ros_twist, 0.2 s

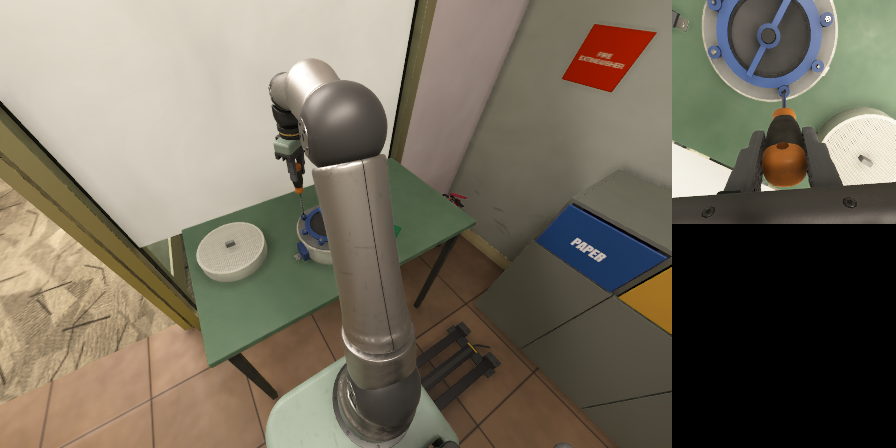R 581 -97 296, 0 0 -100, -57 82 0, 31. Base. Camera 1 110 723, 59 -34 -73, -50 -86 0

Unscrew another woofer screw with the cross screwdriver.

twist: {linear: {x: -0.004, y: 0.002, z: 0.000}, angular: {x: -0.01, y: -0.01, z: 2.15}}
gripper: {position: 0.021}
cmd_vel: {linear: {x: 0.000, y: 0.000}, angular: {z: 0.00}}
